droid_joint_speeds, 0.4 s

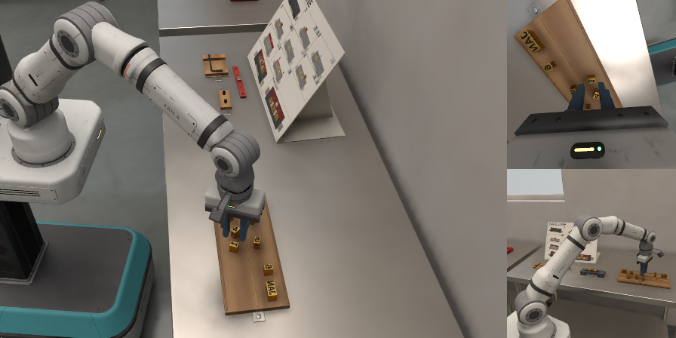R joints 31 40 74 0 66 -110, 604 -334 69, 0 0 -100, -98 20 0, 26. Torso joints 406. Base. Camera 663 -1051 955, -3 72 -70, 100 6 3

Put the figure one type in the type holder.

[-0.01, 0.04, 0.04, 0.00, -0.08, 0.04, 0.76, 0.000, 0.000, 0.000, 0.000]
